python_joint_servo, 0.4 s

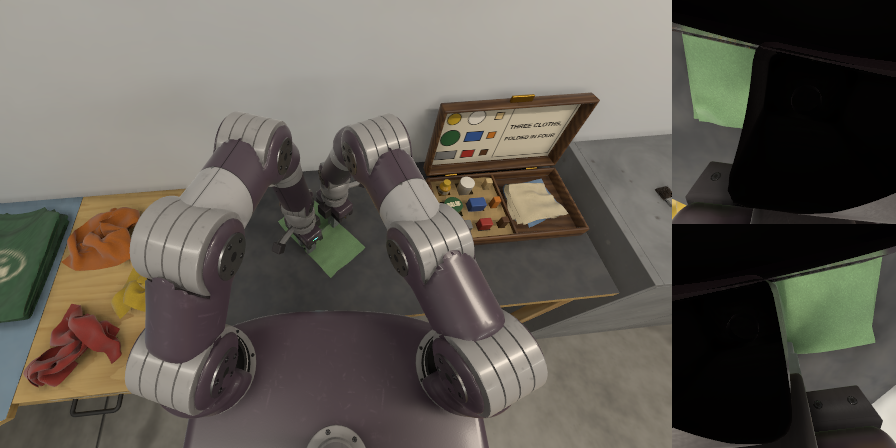R joints -24 75 -7 86 1 26 -109, 485 5 19, 0 1 -100, 74 67 1, 3. L joints -17 42 41 85 4 10 -35, 409 82 18, 2 -2 -100, -73 -68 0, 23. Torso joints 836. Base. Head 0 60. Camera 10 0 835, 49 0 -87, 0 -100 0
right.servo_j([-0.425, 1.301, -0.124, 1.505, 0.025, 0.455, -1.908])
right.gripper.move(0.003)
left.servo_j([-0.292, 0.738, 0.719, 1.480, 0.071, 0.178, -0.602])
left.gripper.move(0.023)
torso.move(0.836)
base.move(0.000, 0.000, 0.000)
head.move(-0.001, 1.051)

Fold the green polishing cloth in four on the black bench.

right.servo_j([-0.425, 1.303, -0.124, 1.503, 0.025, 0.456, -1.908])
right.gripper.move(0.000)
left.servo_j([-0.290, 0.757, 0.720, 1.466, 0.077, 0.173, -0.609])
